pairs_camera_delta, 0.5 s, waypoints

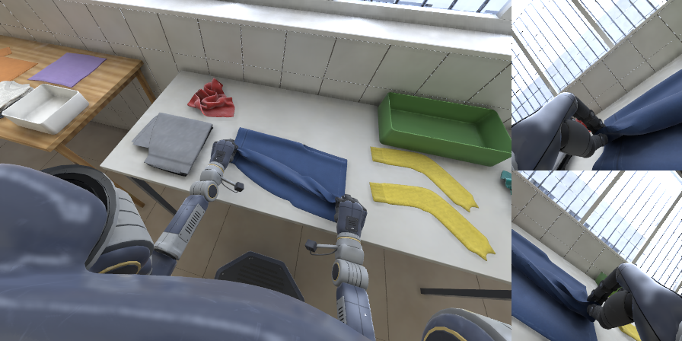R 284 105 643, 20 -25 95, 19 -94 -29, 0, tips 15 36 124, 22 50 126, 5 49 125, -12 47 122, -27 48 109. L -86 -89 759, 20 -25 95, -19 94 29, 1, tips 17 -35 125, 22 -51 126, 7 -50 127, -12 -47 122, -28 -49 109. Base. Head 17 59. Camera 1430, 0 -52 -86

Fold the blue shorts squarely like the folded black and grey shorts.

R: position x=+0 y=-1 z=-2 grip=+35 thumb thumb_x=+0 thumb_y=-17 thumb_z=+0 index index_x=-1 index_y=+23 index_z=+0 middle middle_x=-1 middle_y=+25 middle_z=+0 ring ring_x=-1 ring_y=+28 ring_z=+0 little little_x=+0 little_y=+27 little_z=+0 | L: position x=+0 y=-1 z=-2 grip=+36 thumb thumb_x=-2 thumb_y=+16 thumb_z=+0 index index_x=-1 index_y=-23 index_z=+0 middle middle_x=-3 middle_y=-23 middle_z=-1 ring ring_x=-1 ring_y=-27 ring_z=+0 little little_x=+0 little_y=-26 little_z=+1 | base forward=+0 left=+0 turn_left=+0.0
